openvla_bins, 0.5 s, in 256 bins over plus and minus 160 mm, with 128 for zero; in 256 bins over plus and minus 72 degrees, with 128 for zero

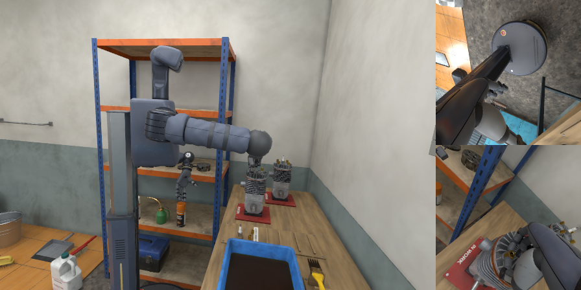R 180 151 1153, -5 98 18, 2 -18 98, 3, tips 18 34 106, 18 59 107, 7 44 70, -10 40 62, -21 40 56. L -157 267 1181, 40 56 -72, 64 -74 -22, 96, tips 15 12 123, 21 -106 124, 4 -106 125, -13 -107 122, -28 -104 102. Base. Camera 602, 5 -98 -18

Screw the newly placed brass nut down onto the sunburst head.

127 129 128 124 198 141 0 128 130 128 129 126 128 128 128 124 128 128 126 127 128 126 128 128 128 128 128 128 255 128 128 128 128 128 128 128 128 128 128 128 128 128 128 128 128 128 128
